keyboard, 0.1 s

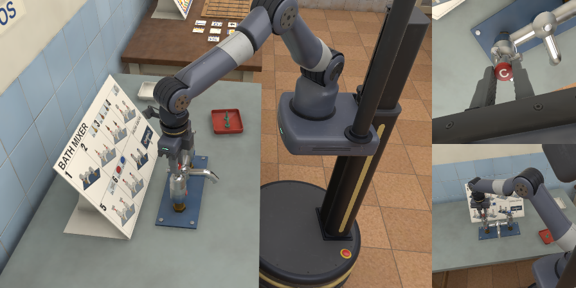R -89 724 732, 0 100 0, 31 0 95, 24. Base. Camera 1732, 1 66 75, 100 -2 0

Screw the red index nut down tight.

> e13 x24
